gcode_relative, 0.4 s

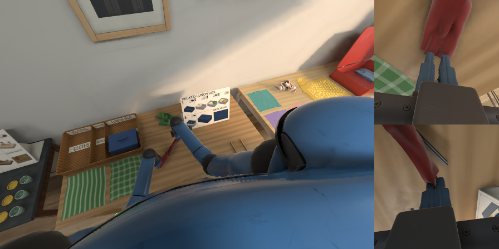R 492 -102 872, 0 0 -100, 100 -1 0, 2. L 378 100 801, 0 0 -100, -82 -57 0, 11. Base. Camera 94 -24 1726, 49 -18 -85, -35 -94 0

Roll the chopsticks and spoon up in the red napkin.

T1 G91 G1 X0.0 Y0.0 Z0.0 A0.0 B0.0 C0.0 S2.4
T2 G91 G1 X0.2 Y0.7 Z-19.5
